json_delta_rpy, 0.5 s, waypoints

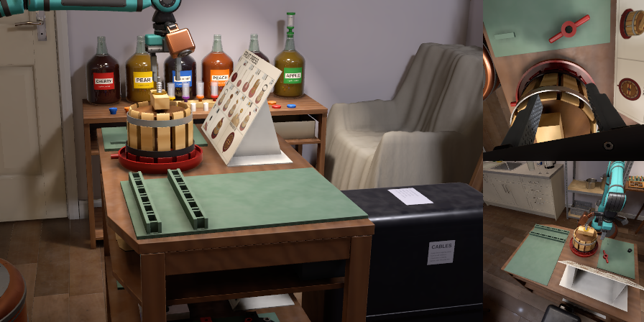R 730 -84 224, 0 0 -100, 100 -7 0, 56. Camera 155 -1996 594, 37 88 -30, 92 -39 1

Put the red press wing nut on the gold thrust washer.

{"arm": {"position": {"x": 20.1, "y": 41.3, "z": -29.1}, "rotation": {"roll": 0.0, "pitch": 0.1, "yaw": -62.6}}}
